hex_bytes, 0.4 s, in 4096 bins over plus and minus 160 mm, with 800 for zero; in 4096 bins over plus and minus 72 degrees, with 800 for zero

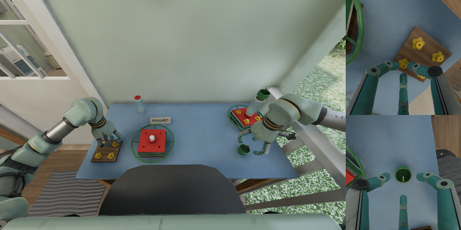R 364 505 262, 0 100 0, -77 0 -63, 65, tips 0 -40 147, 35 20 147, -35 20 147. L -309 544 299, 0 100 0, -46 0 -89, 23, tips 0 20 147, 17 -10 146, -17 -10 147. Base. Camera 598, 0 75 66, 100 0 0

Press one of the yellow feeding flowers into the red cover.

7EC8087FA8008008008AF8008008008008008008008008007ED80880F800800800D63800800800800800800800800800800800800
